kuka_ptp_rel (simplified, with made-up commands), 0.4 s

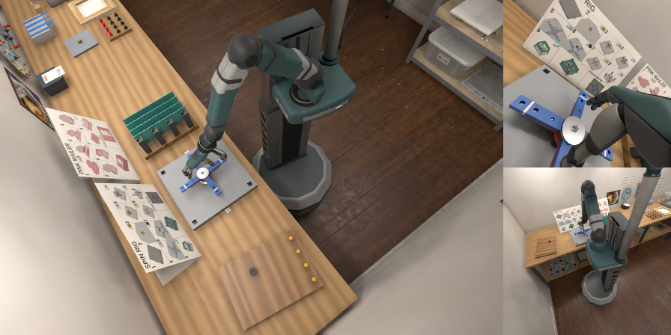R joints 87 39 119 -15 0, 105 -522 921, 0 0 -100, 6 -100 0, 96, tips 16 -12 123, 23 105 125, 7 104 125. Torso joints 720. Base. Camera 728 -453 2100, -41 10 -90, 40 91 -8

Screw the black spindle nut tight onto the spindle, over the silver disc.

PTP_REL {A1 -2.98, A2 0.44, A3 -0.29, A4 -0.13, A5 0.00}
GRIP(69.9)
SET_thumb({thumb_x 0.1, thumb_y 18.1, thumb_z 1.7})
SET_index({index_x -0.1, index_y -16.4, index_z 1.1})
SET_middle({middle_x -0.3, middle_y -15.0, middle_z 0.6})
